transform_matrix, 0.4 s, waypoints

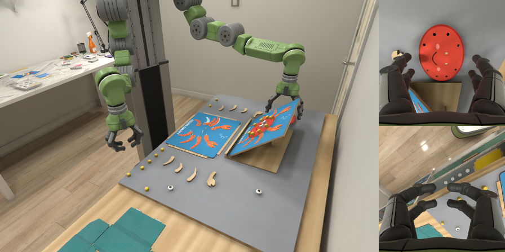R 419 -393 74, 0 0 -100, 16 99 0, 19, tips 18 -17 130, 18 17 130, -18 17 131, -18 -18 131. L 648 266 54, -1 0 -100, 95 31 -1, 121, tips 18 68 147, 18 -68 147, -18 -68 147, -18 69 147. Base. Camera 1124 -624 580, -68 51 -53, 63 78 -6
right matrix: -0.987 0.161 0.002 0.419 0.161 0.987 0.003 -0.393 -0.001 0.003 -1.000 0.074; gripper: 0.019; thumb: 0.018 -0.017 0.130; index: 0.018 0.017 0.130; middle: -0.018 0.017 0.131; ring: -0.018 -0.018 0.131
left matrix: -0.313 0.950 -0.007 0.648 0.950 0.313 0.001 0.266 0.003 -0.006 -1.000 0.054; gripper: 0.121; thumb: 0.018 0.068 0.147; index: 0.018 -0.068 0.147; middle: -0.018 -0.068 0.147; ring: -0.018 0.069 0.147
base: 0.000 0.000 0.000

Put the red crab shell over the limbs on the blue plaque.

right matrix: -0.987 0.161 0.002 0.419 0.161 0.987 0.003 -0.394 -0.001 0.003 -1.000 0.074; middle: -0.018 0.018 0.131
left matrix: -0.339 0.941 0.000 0.646 0.941 0.339 0.003 0.269 0.003 0.001 -1.000 0.025; index: 0.018 -0.069 0.147; ring: -0.018 0.069 0.146
